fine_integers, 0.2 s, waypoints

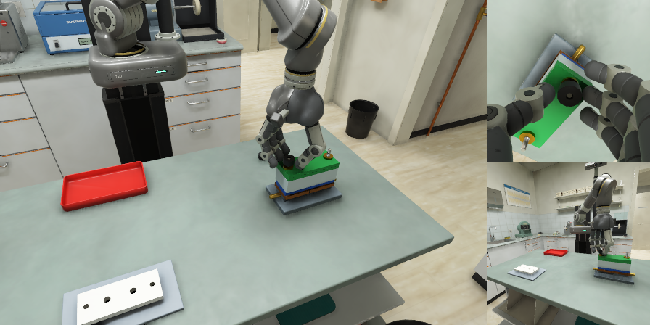R 630 302 137, 0 1 -100, -82 -57 0, 30, tips 0 -28 176, 30 25 178, 0 26 178, -30 26 178. Base. Camera 1121 -7 545, -74 30 -60, 36 93 2
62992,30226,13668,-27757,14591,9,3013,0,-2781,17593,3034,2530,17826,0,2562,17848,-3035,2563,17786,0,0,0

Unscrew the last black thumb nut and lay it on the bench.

63017,30141,13650,-26946,16178,-80,2127,0,-2281,17593,3034,2030,17826,0,1962,17848,-3034,2222,17786,-7,0,2
